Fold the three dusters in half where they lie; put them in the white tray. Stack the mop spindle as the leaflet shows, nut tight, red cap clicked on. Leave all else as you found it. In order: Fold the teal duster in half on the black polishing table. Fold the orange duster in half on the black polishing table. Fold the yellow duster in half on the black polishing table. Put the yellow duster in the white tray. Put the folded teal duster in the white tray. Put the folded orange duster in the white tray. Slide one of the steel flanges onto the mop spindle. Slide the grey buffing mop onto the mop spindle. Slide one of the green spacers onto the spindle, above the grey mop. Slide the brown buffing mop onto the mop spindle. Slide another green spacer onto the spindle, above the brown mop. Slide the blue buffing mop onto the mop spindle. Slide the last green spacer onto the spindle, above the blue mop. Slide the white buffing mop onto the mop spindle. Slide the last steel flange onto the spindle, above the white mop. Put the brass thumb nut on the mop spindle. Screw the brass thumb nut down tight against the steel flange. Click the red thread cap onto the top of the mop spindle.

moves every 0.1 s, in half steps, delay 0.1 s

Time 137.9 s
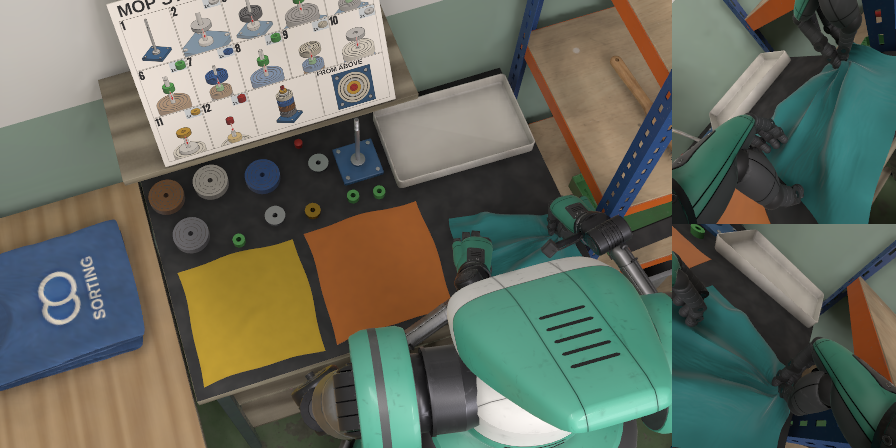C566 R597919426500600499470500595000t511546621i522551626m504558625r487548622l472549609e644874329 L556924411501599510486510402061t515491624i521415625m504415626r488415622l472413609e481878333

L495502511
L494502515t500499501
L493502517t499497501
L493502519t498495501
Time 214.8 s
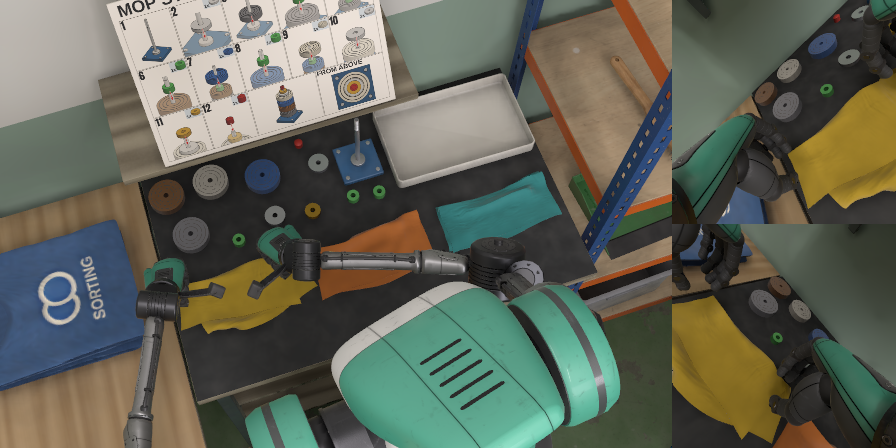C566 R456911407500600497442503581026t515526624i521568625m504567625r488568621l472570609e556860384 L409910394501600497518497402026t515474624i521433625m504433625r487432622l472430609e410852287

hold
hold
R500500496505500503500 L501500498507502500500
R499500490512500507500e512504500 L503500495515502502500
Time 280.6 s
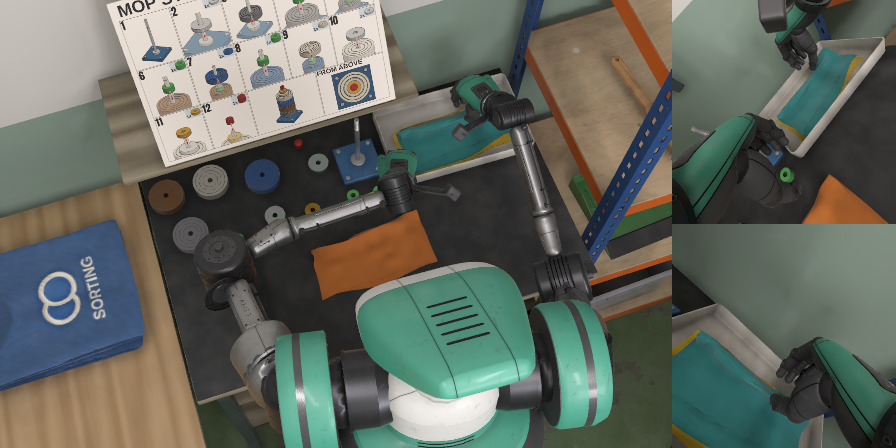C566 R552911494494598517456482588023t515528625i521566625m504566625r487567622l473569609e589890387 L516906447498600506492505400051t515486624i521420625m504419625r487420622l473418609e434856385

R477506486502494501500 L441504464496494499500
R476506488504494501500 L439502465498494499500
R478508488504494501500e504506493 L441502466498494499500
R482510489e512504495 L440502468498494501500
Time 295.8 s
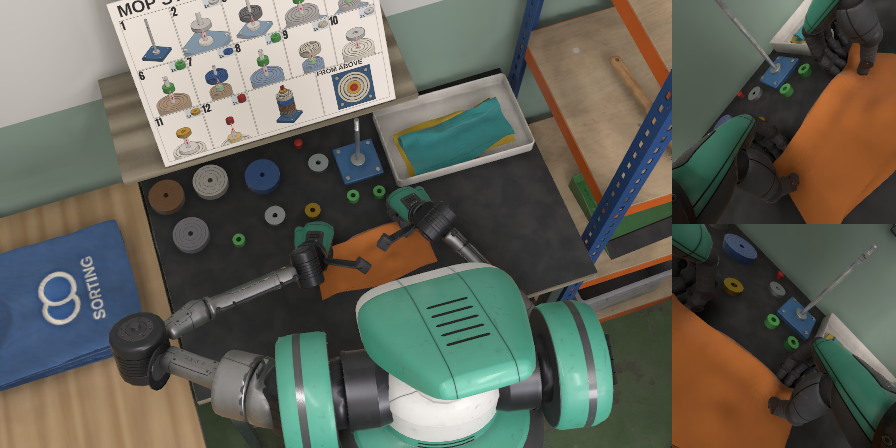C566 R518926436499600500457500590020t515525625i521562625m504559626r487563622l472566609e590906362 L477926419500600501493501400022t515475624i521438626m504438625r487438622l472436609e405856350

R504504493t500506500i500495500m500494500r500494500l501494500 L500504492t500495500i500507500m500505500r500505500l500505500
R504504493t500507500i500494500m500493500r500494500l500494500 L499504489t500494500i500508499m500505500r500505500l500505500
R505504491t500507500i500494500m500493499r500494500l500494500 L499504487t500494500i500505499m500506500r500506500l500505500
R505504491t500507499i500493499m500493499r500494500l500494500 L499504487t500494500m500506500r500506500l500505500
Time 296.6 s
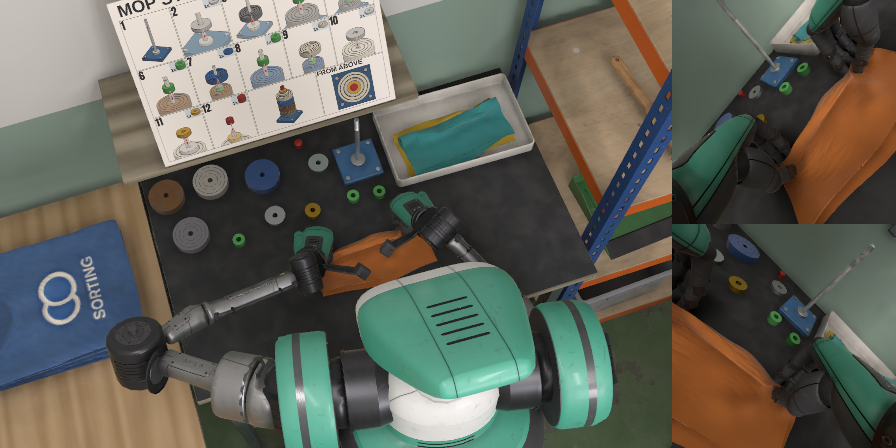C566 R519926433499600500456499590000t515536625i521553626m503550626r487548622l472551610e591907360 L477925416500600501492501400006t516463625i522441627m504444626r487452622l472449609e404856348

R502504499t501513496i499491497m501494497r500499500 Lt499493499
Rt501520493i499488495m501492496 Lt499491499
Rt502522492i499486495m501492496 L501506498500500500500i499505499r500498500l500498500
Lt501490496i499509497m500504498
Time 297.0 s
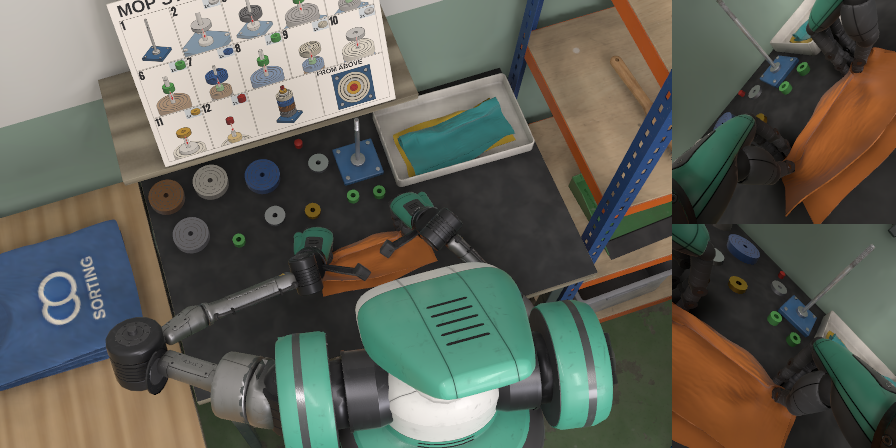C566 R519926433499600500456499590000t516537625i522552626m504550627r487547622l472549610e592907360 L477925416500600502493502400001t515458626i522440627m504444626r487452622l473451609e404856348

Lt502482493i499515495m500508497r500501500l499500500
Rt501522491 Lt502476490i499517494m500510496l500502500
hold
hold
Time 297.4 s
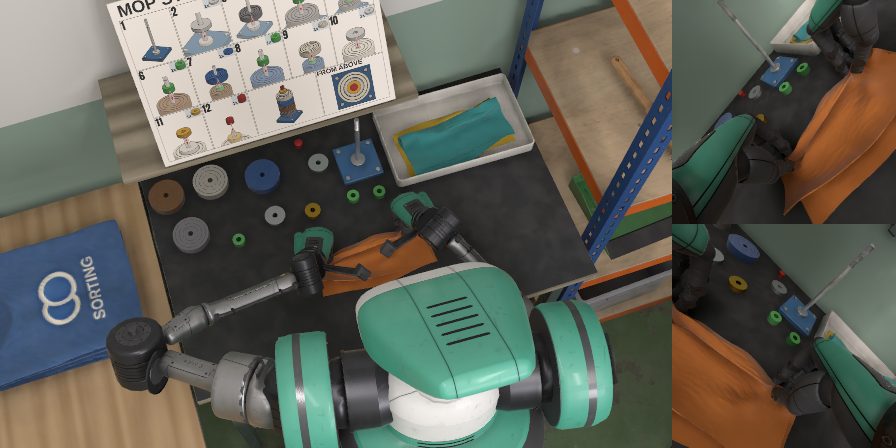C566 R519926433499600500456499590000t516537625i523551626m505550627r487547622l472549610e592907360 L477925416500600502493502400000t515457625i522443626m503445626r487453622l472451609e404856348

hold
R502498501 L499498498
R499490502 L498492499
R499482504 L498484501498500499500
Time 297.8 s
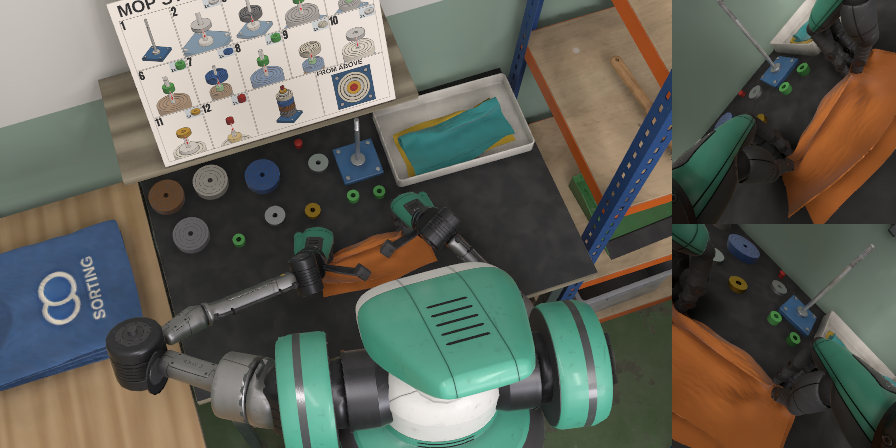C566 R519925433499600500456500590000t516537625i523551626m505550627r487547622l472549610e591907361 L477925416500600501493501400000t515457625i522443626m503445626r487453622l473451609e404856348

R501478504 L498480501
R501478504501500498500 L497478503498500499500
R499478504 L499478504
R499480504 L499480504498500501500
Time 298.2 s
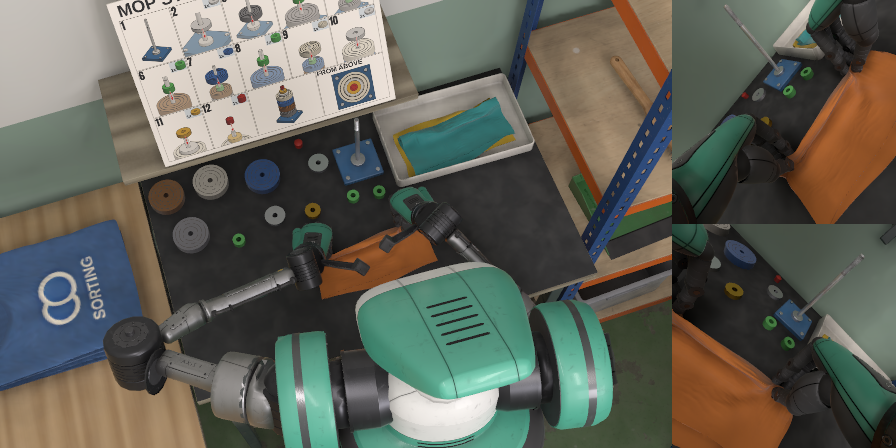C566 R519920434500600500457500590000t516537625i523551626m505550627r487547622l472549610e590906363 L477920417500600500493500400000t515457625i522443626m503445626r487453622l473451609e403854348

R501484504 L497484503
R501490502 L499490502
R500496500
hold
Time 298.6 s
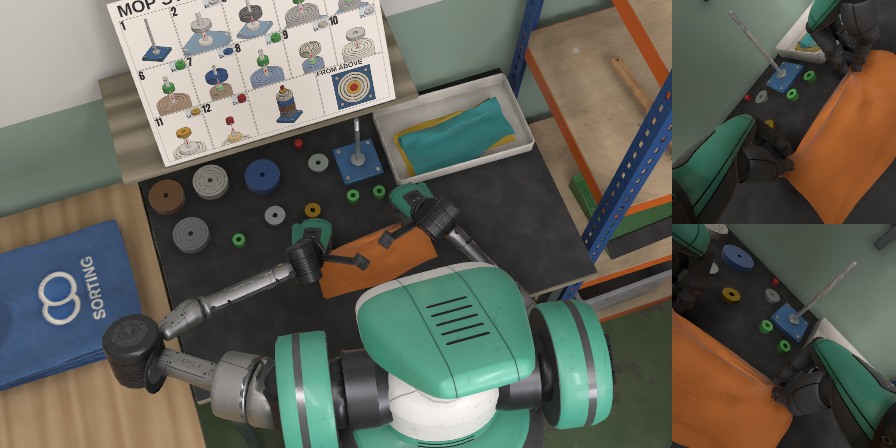C566 R519918434500600500457500590000t516537625i523551626m505550627r487547622l472549610e589905364 L477918417500600499493499400000t515457625i522443626m503445626r487453622l473451609e403854348

L498500499
R502498501 L498498499
R502488501 L499488502
R501474502502500501500 L501476504502502501500
R503466505 L503468505
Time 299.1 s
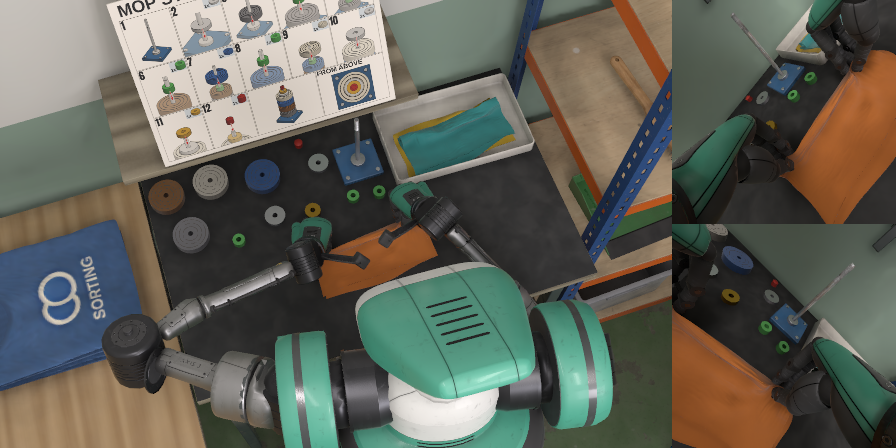C566 R519916435500600501457499590000t516537625i523551626m505550627r487547622l472549610e589905365 L477916418500600500492500400000t515457625i522443626m503445626r487453622l473451609e403853348

R507466506502502501500 L505468503502500501500
R509466506502502501500 L507468506504500501500
R509468506502500501500 L508468508504502501500
R510470509502500501500 L511470507
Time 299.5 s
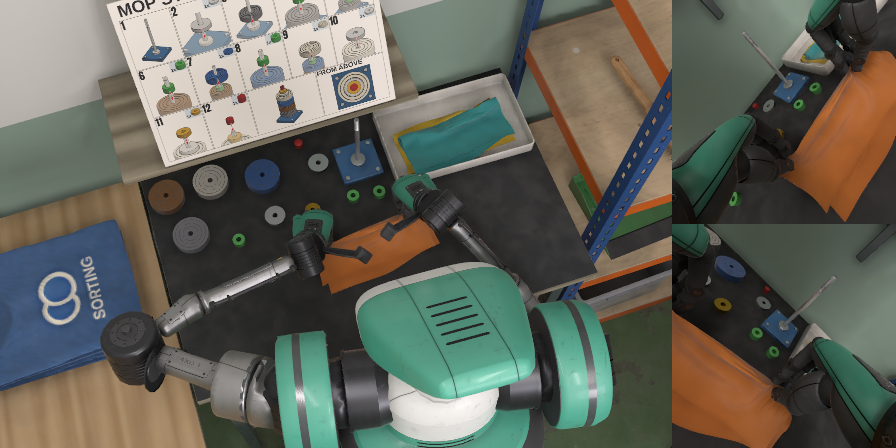C566 R520908436499600502457498590000t516537625i523551626m505550627r487547622l472549610e588904368 L478909419499600502492502400000t515457625i522443626m503445626r487453622l473451609e403852349

R513476507502502501500 L513474507502502501500e504490516
R514480508502502501500 L516480510
R518486511502502501500 L518484511502502501500
R526488513502502501500 L524488512502502501500
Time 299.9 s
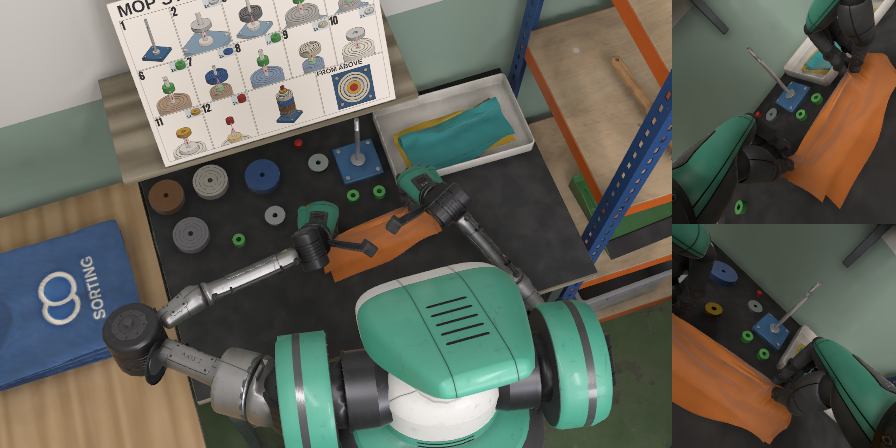C566 R523904438499600504458496591000t516537625i523551626m505550627r487547622l472549610e589903370 L481904421499600503491503400000t515457625i522443626m503445626r487453622l473451609e404851353

R531488515502502501500 L529488514502502501500
R537488516502502501500 L537488516502502501500
R541490517502504501500 L541488517502502501500
R545492518502504501500 L545490518502502501500
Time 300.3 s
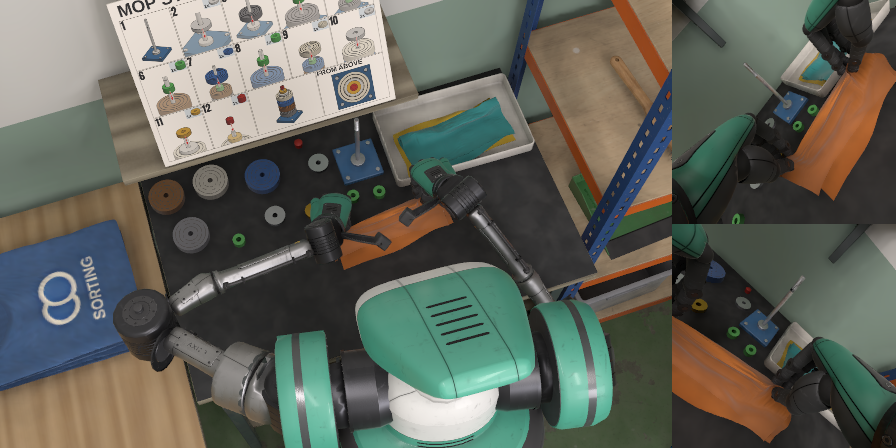C566 R530902441498600505460495592000t516537625i523551626m505550627r487547622l472549610e593902370 L489902425498600505489504401000t515457625i522443626m503445626r487453622l473451609e409852361

R549492519502504501500 L549490519502504501500
R553492520502504501500 L551492520502504501500
R552494522502504501500 L552494522e538504545
R550496522500504500500 L550496522502502501500e538502543
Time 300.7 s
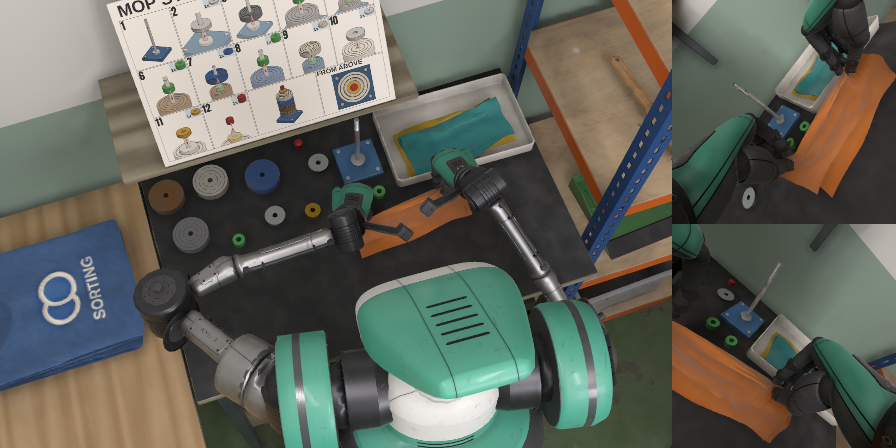C566 R541900446498600507463493593000t516537625i523551626m505550627r487547622l472549610e598902369 L500900429498600506487505401000t515457625i522443626m503445626r487453622l473451609e417854371

R550498522500504500500 L550496522502504501500e539502539
R548500523500504500500 L550500522
R550498524 L550498524500502500500
R552500524500504500500 L550500524500502500500
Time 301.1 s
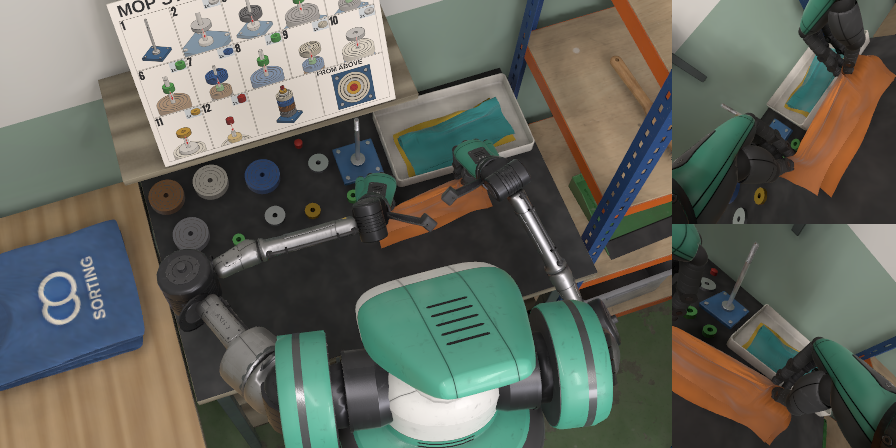C566 R552900451498600507465493594000t516537625i523551626m505550627r487547622l472549610e603900368 L510900434497600506485506401000t515457625i522443626m503445626r487453622l473451609e426855380

R552500524500504500500 L553498525501504498500
R552500524500504500500 L553498525
R552500524500504500500 L553500525500504500500
R549500525500504500500 L550500524e547496527
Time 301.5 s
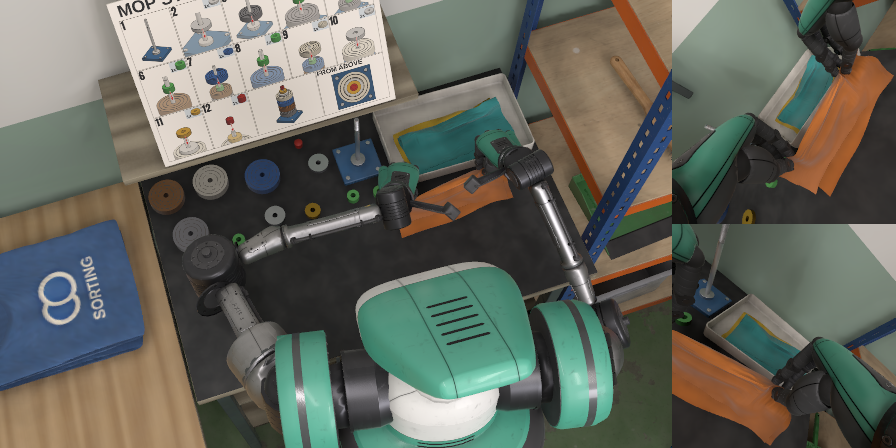C566 R563900456498600506468493595000t516537625i523551626m505550627r487547622l472549610e607898368 L522900440498600506482506402000t515456625i522443626m503445626r487453622l473451609e436857386

R547498527500504500500 L545498524
R538498527500504500500 L538498527502502499500
R534500528 L532500527501504498500
R527500532500502500500 L525500531
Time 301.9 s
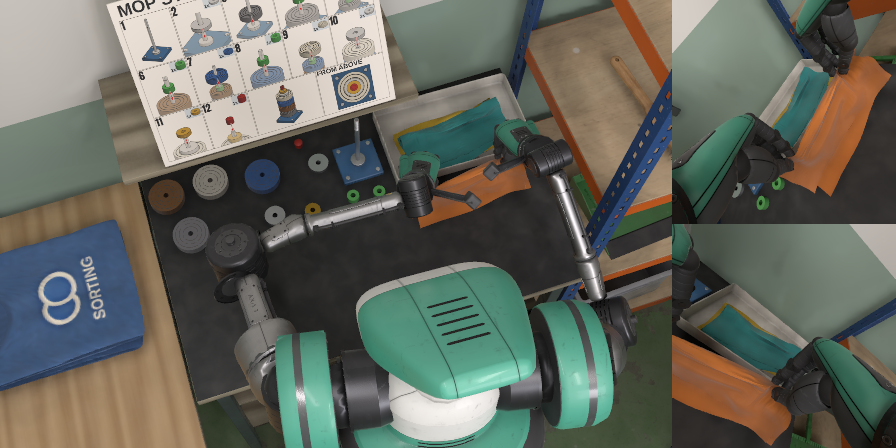C566 R571900462498600506470494595000t516537625i523551626m505550627r487547622l472549610e609896370 L530900446498600506481506402000t515456625i522443626m503445626r487453622l473451609e445856390

R521502537500504500500 L518502540498502499500
R513504545499504498500 L512504547498502499500
R505506551497502497500 L505506551497502497500
R499506551496500499500 L497506551497502497500
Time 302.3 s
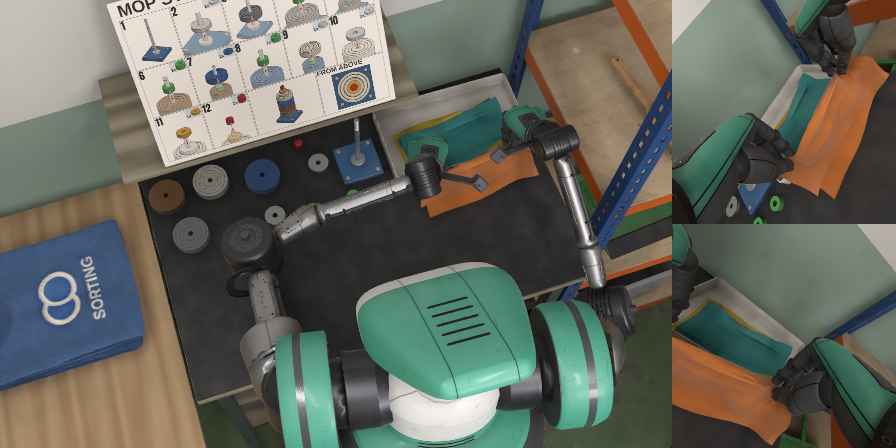C566 R575901471499600504472495596000t516537625i523551626m505550627r487547622l472549610e608893376 L534901455499600504479504402000t515456625i522443626m503445626r487453622l473451609e451856393

R492508547496500499500 L490510547496502499500
R489510543496500499500 L486512544496500499500e509494505
R487514540497498497500 L485516541
R487518540 L485516541499500498500
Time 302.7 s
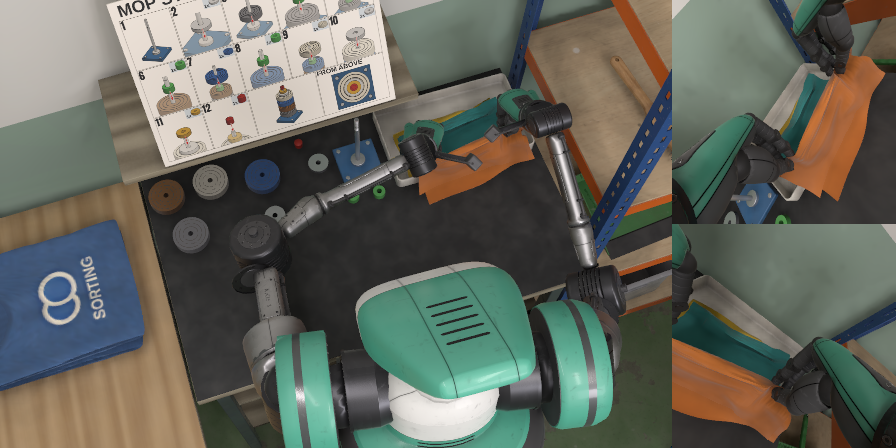C566 R573904481500600501472499596000t516537625i523551626m505550627r487547622l472549610e603889384 L531903465499600501479501402000t515456625i522443626m503445626r487453622l473451609e454855394

R486518538498498499500 L486518538497500497500
R488520536 L486520536
R489520534500498500500 L487522534498498499500
R489522532 L490522530498498499500
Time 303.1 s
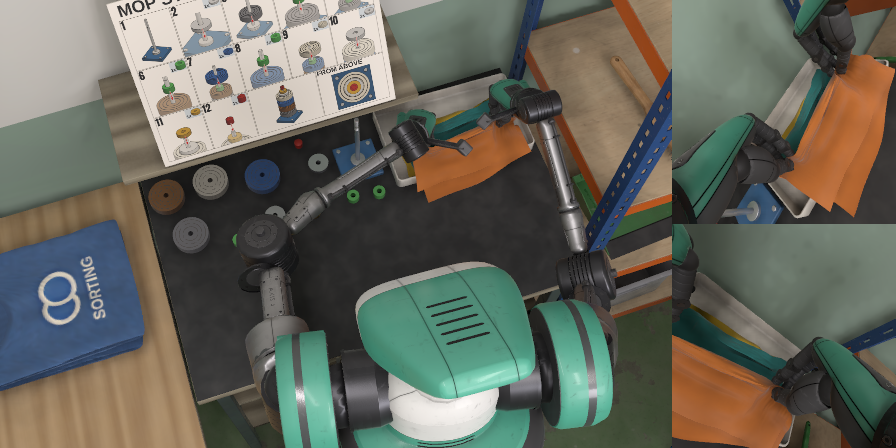C566 R570908489500600499470501595000t516537625i523551626m505550627r487547622l472549610e599886389 L529908473500600499479499402000t515456625i522443626m503445626r487453622l473451609e458857394

R490524530501498498500 L490522528496498499500
R490524530499498498500 L490522528
R492520529 L490522528498498499500
R491518527498500499500 L491520525498498499500
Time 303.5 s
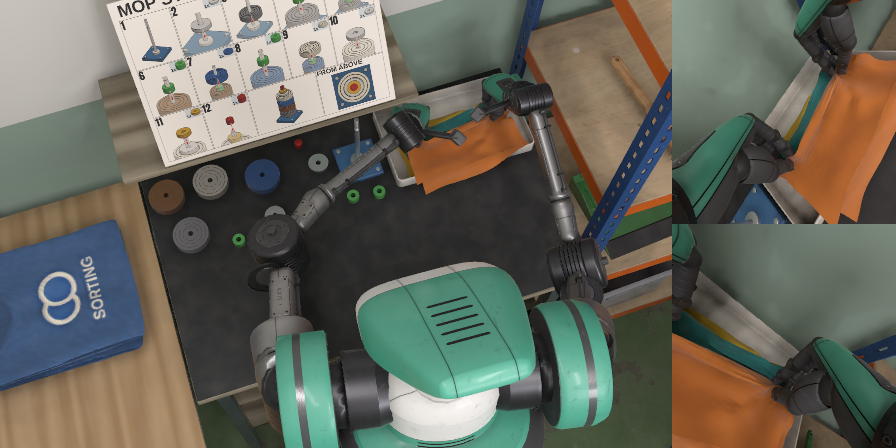C566 R568913495501600498469502595000t516537625i523551626m505550627r487547622l472549610e594882394 L527912479501600496481496402000t515456625i522443626m503445626r487453622l473451609e463858395

R491518525498498499500 L491518525498498499500
R492516523 L492516523499498498500
R492516521498498499500 L492516521499498498500
R494514521 L492516521498500499500
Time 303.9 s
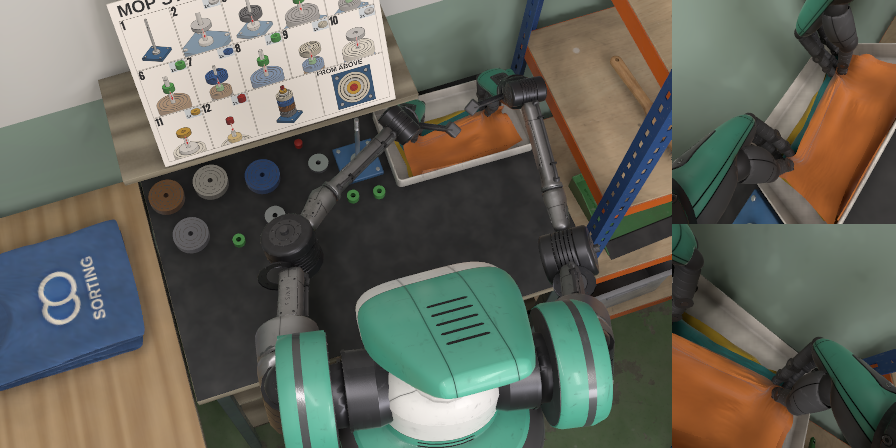C566 R566917500501600496468504595000t516537625i523551626m505550627r487547622l472549610e590877398 L525916484502600494482495402000t515456625i522443626m503445626r487453622l473451609e468858395

R495512519498500499500 L495514517498500499500
L495508509
hold
L500498500
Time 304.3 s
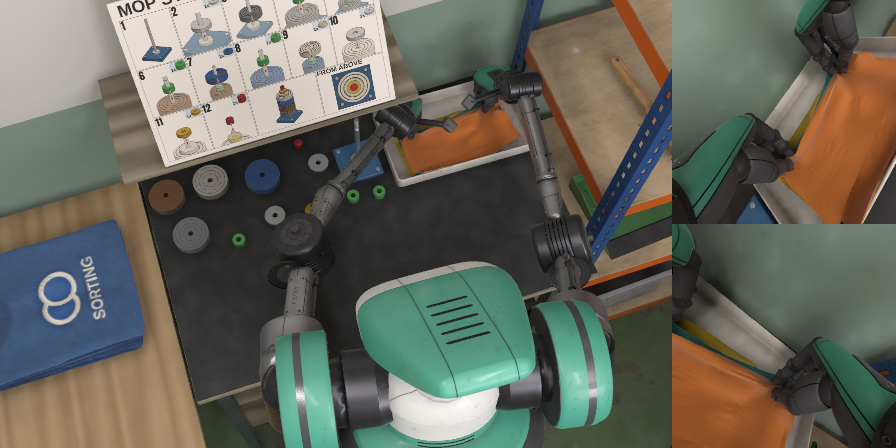C566 R565919503501600495468505594000t516537625i523551626m505550627r487547622l472549610e588874400 L524918487503600493482494402000t515456625i522443626m503445626r487453622l473451609e472858395

R500500500
hold
hold
hold
R499498502502498501500 L497500505502500501500
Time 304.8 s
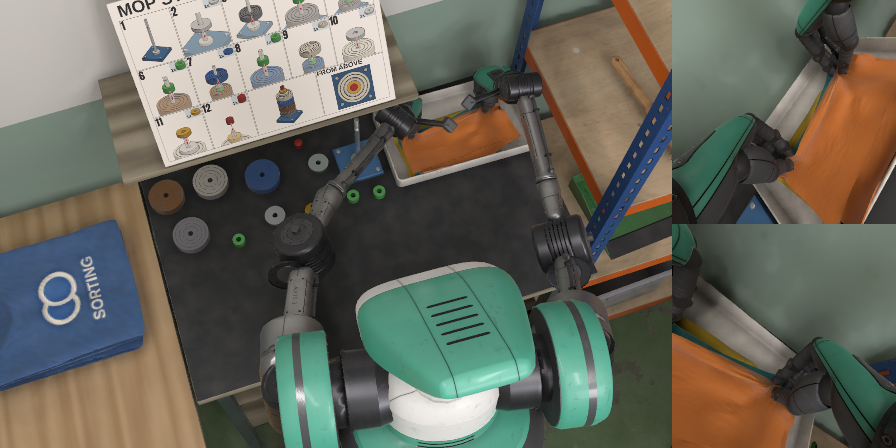C566 R565919503501600495468505595000t516537625i523551626m505550627r487547622l472549610e587874400 L524918487502600493482494402000t515456625i522443626m503445626r487453622l473451609e472858395

R498500506 L495500511505500503500e506490502
R498500508504498501500 L496502515509500505500e505488503
R495500509506498502500 L495502517512500503500e503492503
R497502510506498502500 L493502517510500503500
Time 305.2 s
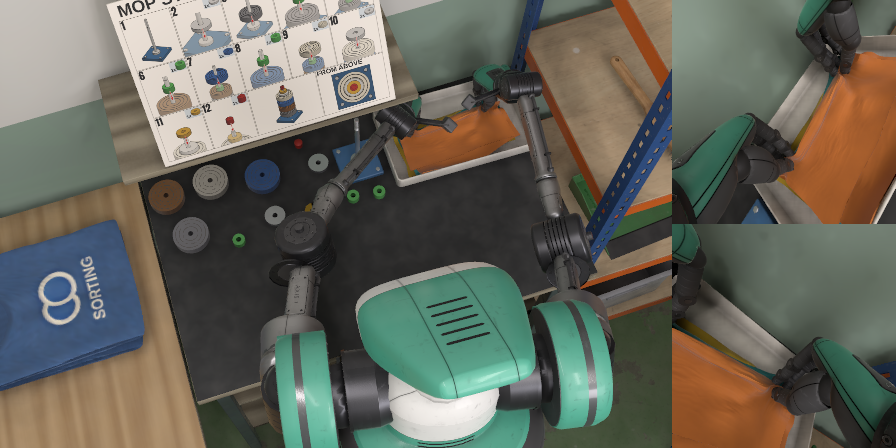C566 R565919504501600497466503594000t516537625i523551626m505550627r487547622l472549610e587873401 L523918489500600498482498402000t515456625i522443626m503445626r487453622l473451609e473857395

R495500509506496502500 L493500519510498503500
R498500508506496502500 L493502517509498505500
R498500508 L494502513507500504500
L498500508506500502500
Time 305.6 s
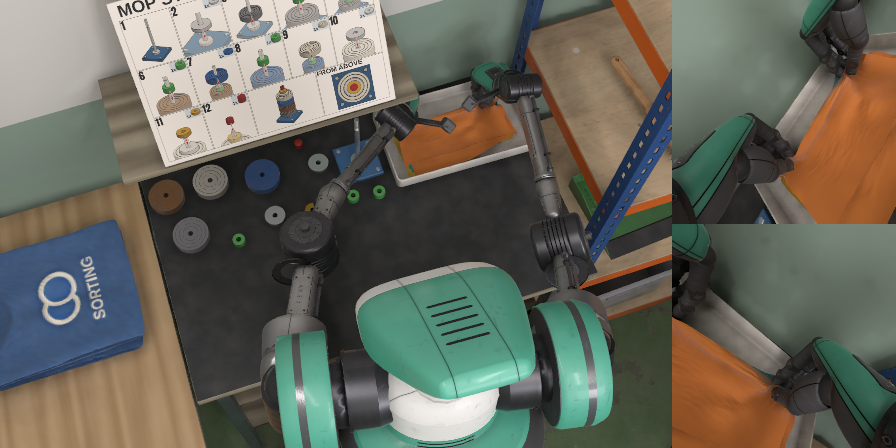C566 R564920506500600501464499593000t516537625i523551626m505550627r487547622l472549610e586872401 L522919493498600505483504402000t515456625i522444626m503445626r487453622l473451609e476857395

hold
hold
hold
R501498502502500501500 L499498502l500499500
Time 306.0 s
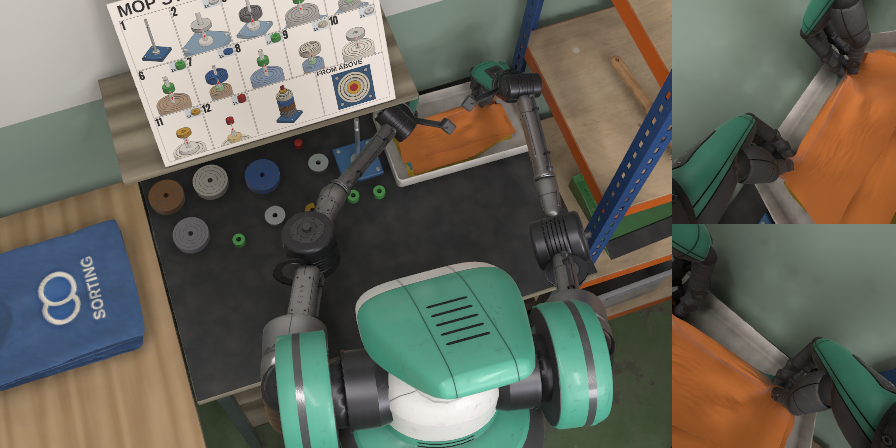C566 R564920507500600501464499593000t516537625i523551626m505550627r487547622l472549610e586872401 L522919494498600507483506402000t514456625i522444626m503445626r487453622l473451609e475857395

R501496504t500514495i497494498m499499498r500506501l499505500 L499498504500502500500t502488495i498508497m501502498r500494500l498494501
R498494506504500501500t499498499i499509500m499510499r500513501l498514501 L498494506t501507499i499495499m501492499r499484501l498486501
R498490506t499486499i499513499m500516499r500522500l500520500 L497492503502500501500t500520500i499486499m501488499r499477500l499480500
R499488504504500501500t500483500i499518500m500520500l501518500 L497490503504500501500t500522500i500485499m500486500r501483500
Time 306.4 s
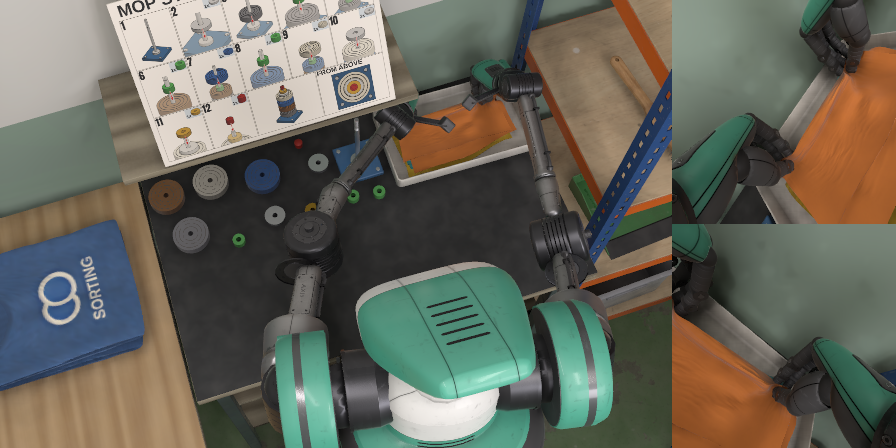C566 R564919508499600503464497593009t515534624i522558626m504559625r487560623l471562610e586872401 L522918495497600507482507402010t515463624i521438625m504438625r486438623l471438610e476856395

R498486501504500501500i499515499m500513499r500510499 L499488502504500501500m500490500r501491499
R498486501504500501500t500495501i500507500m500506500r500504499l501506499 L499486502504500501500t500506499i500497500r501496499l502494499
R500484500506500502500t500499500 L499486502506500502500t500501500
R500484500 L500486500r500499500l501497500
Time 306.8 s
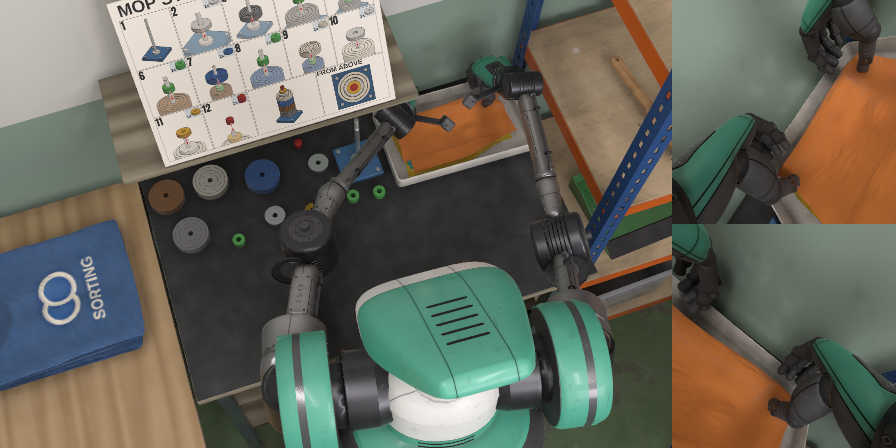C566 R564915509498600507464493593035t515522625i521572626m504572625r487571621l472574609e587873401 L521915496497599510482510402035t515478624i521429625m504429625r488428621l473427609e474856395

R501486498503500503500r500501500 L501486498504500501500
R501486496503500503500 L501486498504500501500
R502488492504498501500 L502488494504500501500
R504486493504498501500 L502488492504500501500
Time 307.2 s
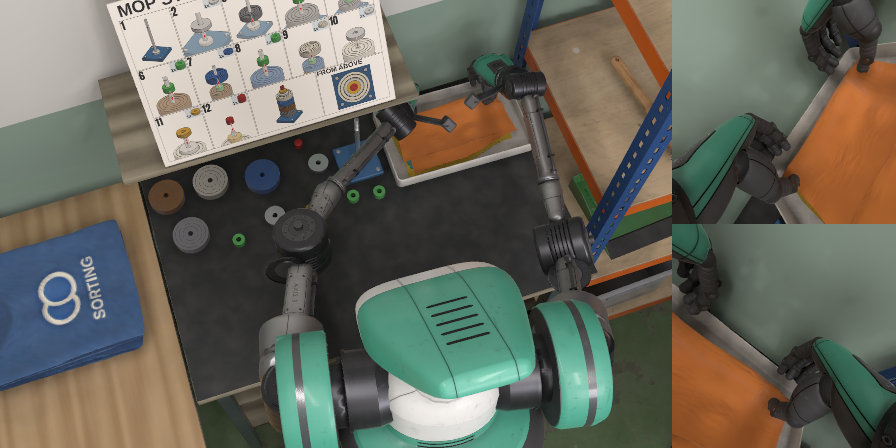C566 R564913508497599510464490593034t515522624i521571626m504572626r487572621l472574609e589875399 L521913495496599513482512402034t515478625i521429625m504428625r488428621l473426609e471855396

R504486493504498501500 L502488492
R505488491504496501500 L505488491502500501500
R503488488 L503490488502500501500
R503490488502496501500 L503490488502500501500
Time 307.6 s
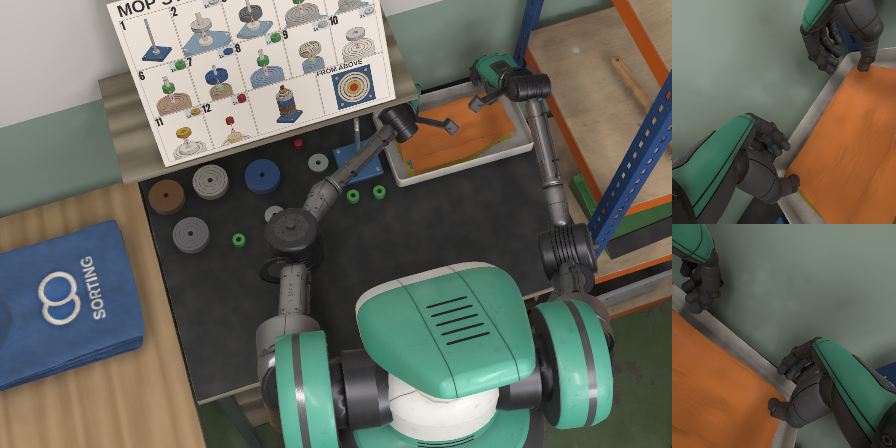C566 R565910506496599512462487592034t515522624i521571626m504572626r487572621l472574609e591878397 L522911493495599515482514403034t515478625i521429625m504428625r488428621l473426609e467854396

R505490489 L503490488502500501500
R505492489502498501500 L503492488
R505494491502498501500 L503494490502500501500
R502496494 L502494494
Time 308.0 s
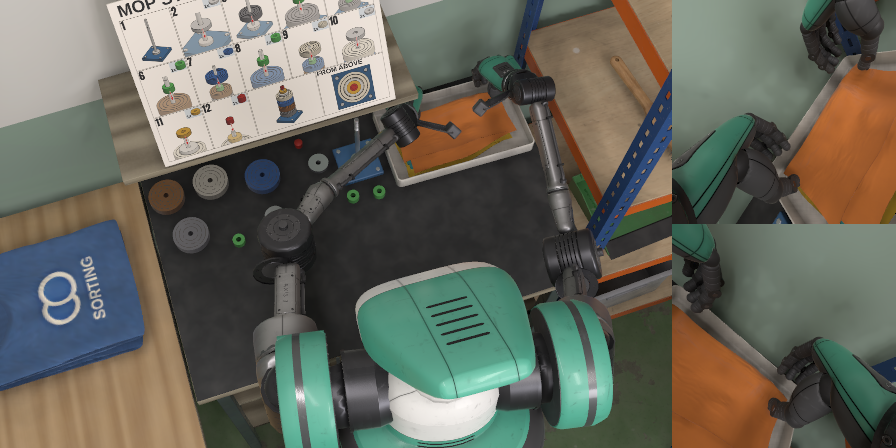C566 R566909504496599513460486591034t515522624i521571626m504572626r487572621l472574609e593880395 L523909491495598517482515403034t515478625i521429625m504428625r488428621l473426609e465854396

hold
hold
L500500500
L502500499
L505502495501500502500
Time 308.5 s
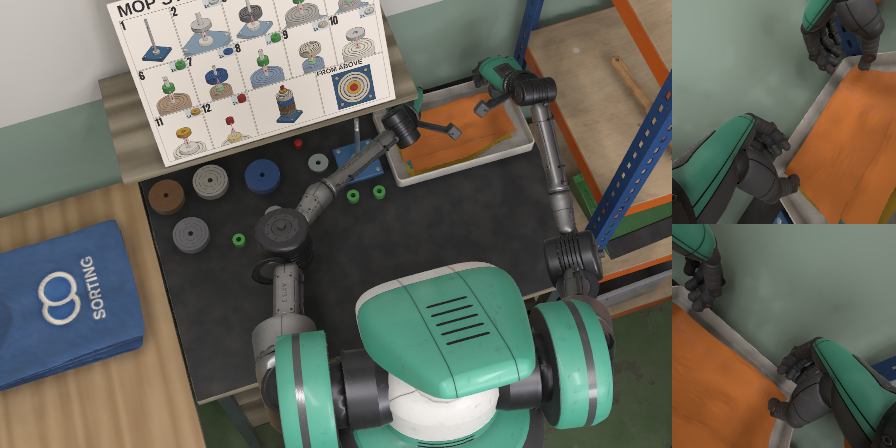C566 R566908504496599513460486591034t515522624i521571626m504572626r487572621l472574609e593880395 L523909491495598517482516403034t515478625i521429625m504428625r488428621l473426609e464854396

L510506492503500503500e502496501
L515510490506500502500
L516512488506500502500
L514518487506500502500
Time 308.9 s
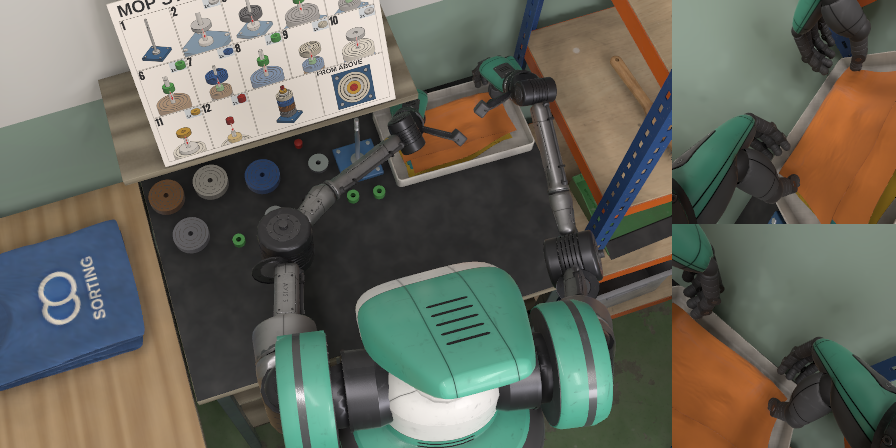C566 R566908504496599513460486591034t515522624i521571626m504572626r487572621l472574609e593880395 L525911489493598520482519403034t515478625i521429625m504428625r488428621l473426609e465854396

L513520489
L511522490502500501500
L511524490501500502500
L508526492
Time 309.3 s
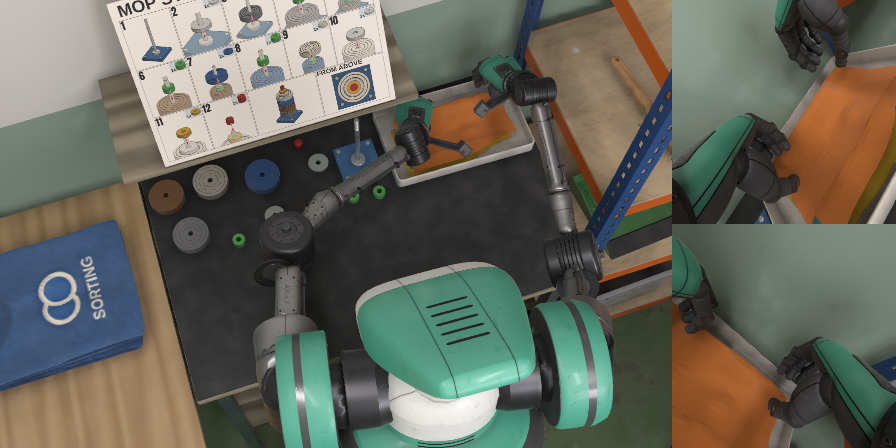C566 R566908504496599513460486591034t515522624i521571626m504572626r487572621l472574609e593880395 L528916487492597522481521404034t515478625i521429625m504428625r488428621l473426609e466857395

L506528493
L503526495
L503522497
L501512498
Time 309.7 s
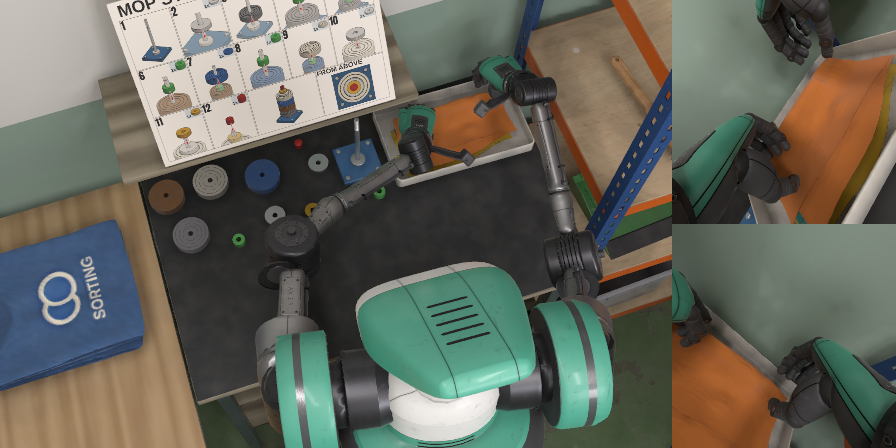C566 R566908504496599513460486591034t515522624i521571626m504572626r487572621l472574609e593880395 L529921486492597522481521404034t515478625i521429625m504428625r488428621l473426609e468860394

hold
hold
L500502500t501500500
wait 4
L500502500
hold
hold
hold
Lt501501500
hold
hold
hold
L503502497
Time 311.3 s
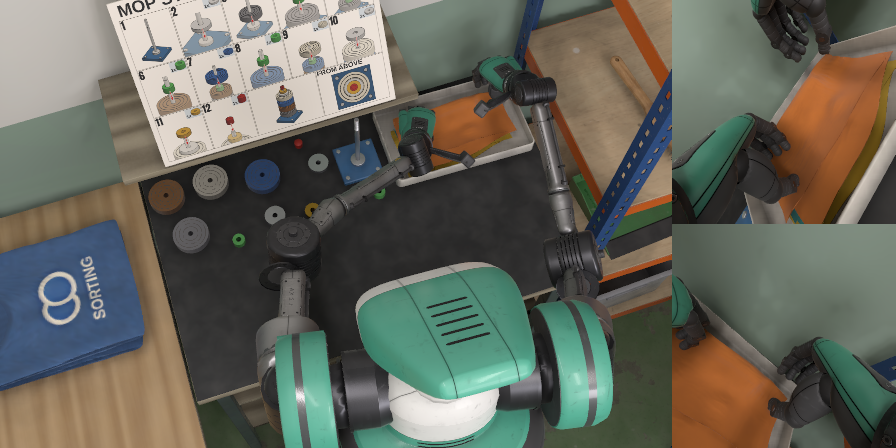C566 R566908504496599513460486591034t515522624i521571626m504572626r487572621l472574609e593880395 L529922486492597522481520404034t515477624i521429625m504428625r488428621l473426609e468860394

L506502491t502501500
L509502490
L511502489t502502501
L512502487
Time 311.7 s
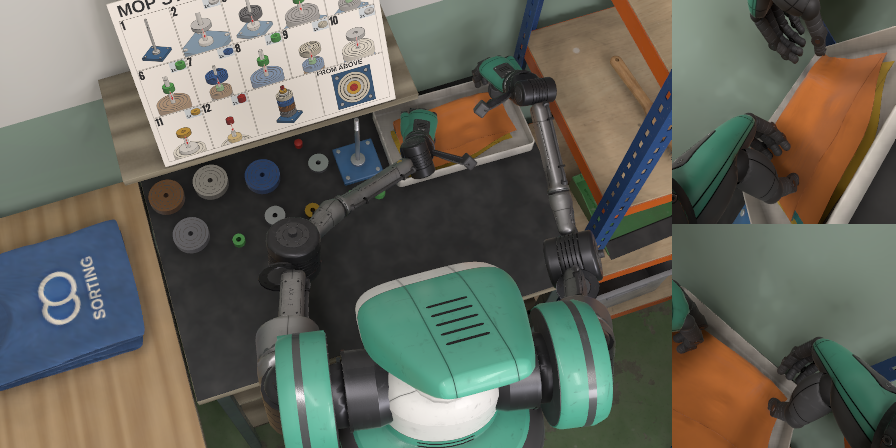C566 R566908504496599513460486591034t515522624i521571626m504572626r487572621l472574609e593880395 L531922484492597522481521404033t515476624i521429625m504428625r488428621l473426609e468861394

L512504487
L511504489t502504501
L514504487
L512504487
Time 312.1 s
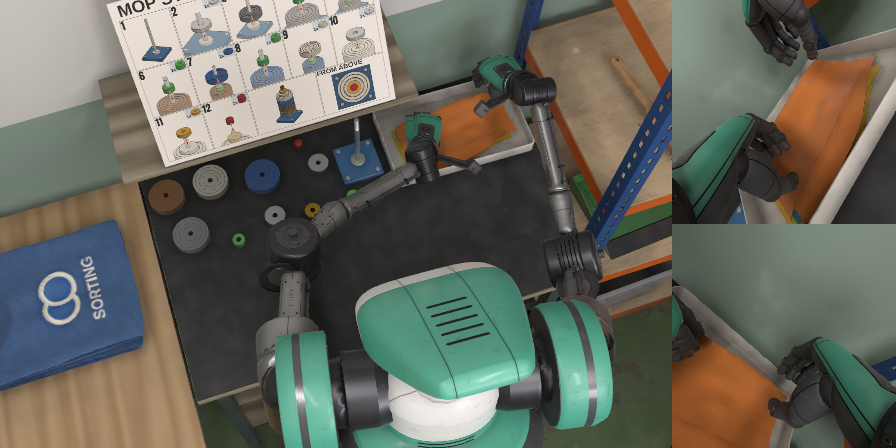C566 R565908504496599513460486591034t515522624i521571626m504572626r487572621l472574609e593880395 L533922482492597523481521404031t514475624i521429625m504428625r488428621l473426609e468861394

L512504487t503506501
L509504488
L508504492t504507501
L505506495t504508501
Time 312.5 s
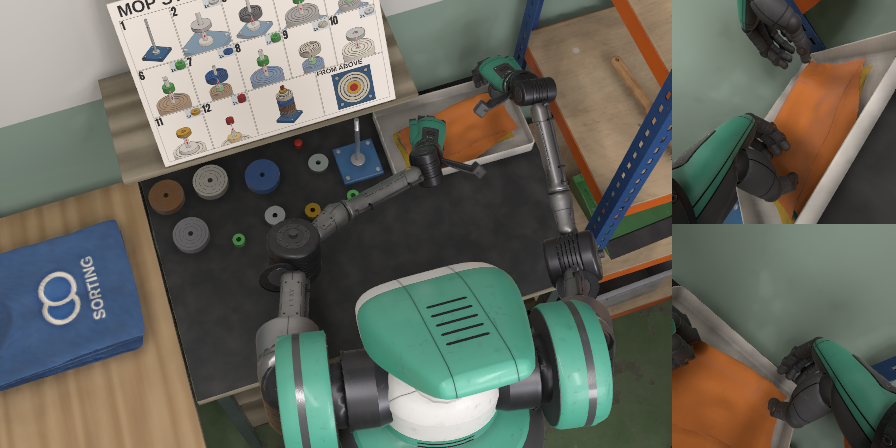C566 R566908504496599513460486591034t515522624i521571626m504572626r487572621l472574609e593880395 L534922480492597522481521404031t514475624i521429625m504428625r488428621l473426609e468861394

hold
Lt504508501
Lt505509501
L502498499
L502482499501500498500t505510501
L500468500499498496500
